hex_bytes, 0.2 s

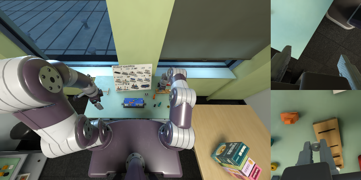R 268 832 523, 0 100 1, 5 -1 100, 18. L -244 567 263, 0 100 -1, 33 -1 -94, 94. Base. Head 0 58. Camera 916, 0 85 53, 100 0 0

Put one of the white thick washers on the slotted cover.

A7570D75E8017E967DFED7FA7FF801800800800000800800800800800
